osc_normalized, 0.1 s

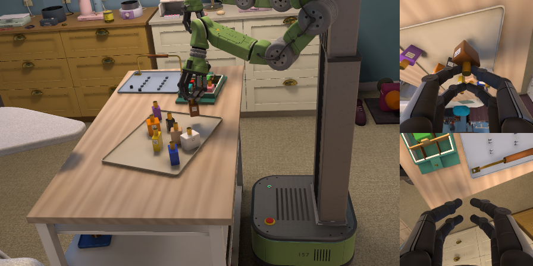R 482 -402 206, 0 0 -100, 94 -34 -1, 14, tips 18 -15 146, 18 15 147, -18 15 146, -18 -15 146. L 424 184 121, 21 40 -89, -88 47 0, 11, tips 18 13 146, 18 -13 146, -18 -5 143, -18 6 143. Base. Camera 136 1559 768, 17 -85 -49, -99 -14 -9

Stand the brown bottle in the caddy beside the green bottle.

[0.000, 0.000, 0.000, 0.000, 0.000, 0.000, 0.78, 0.000, 0.000, 0.000, 0.000, 0.000, 0.000, 0.000, 0.000, 0.000, 0.000, 0.000, 0.000, 0.002, -0.094, 0.017, -0.004, 0.001, -0.114, 1.00, 0.000, 0.000, 0.000, 0.000, 0.000, 0.000, 0.000, 0.000, 0.000, 0.000, 0.000, 0.000, 0.000, 0.000, 0.000]
